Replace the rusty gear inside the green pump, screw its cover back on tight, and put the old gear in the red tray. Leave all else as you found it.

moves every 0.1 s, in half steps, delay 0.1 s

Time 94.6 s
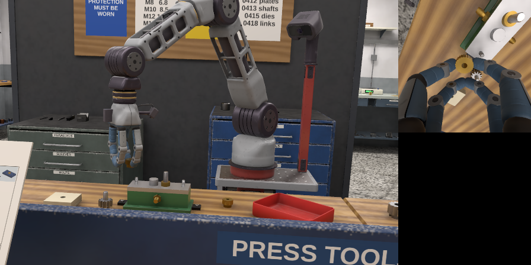C510 R455561505500600500547500412021t518482646i518519646m482505646r482496646e512455566

R457562563500560500500
R470570544500544500500
R482566527502526500500
R491550511502510500500
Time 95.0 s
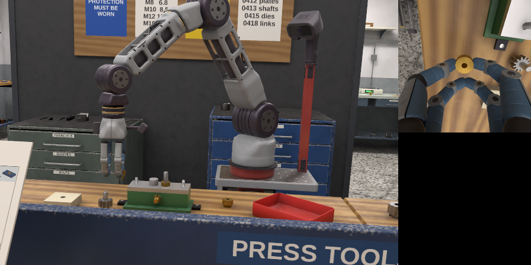C510 R446572518500600499507499400021t518482646i518519646m482505646r482496646e505457569

R498530504
hold
R500502500500500500500
hold
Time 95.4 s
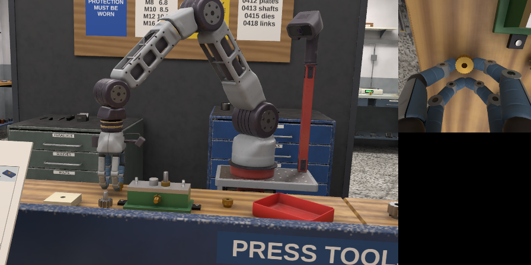C510 R445581520500600500500500400021t518482646i518519646m482505646r482496646e502460567

R500500500
hold
R500506500
R500510500
R500512500
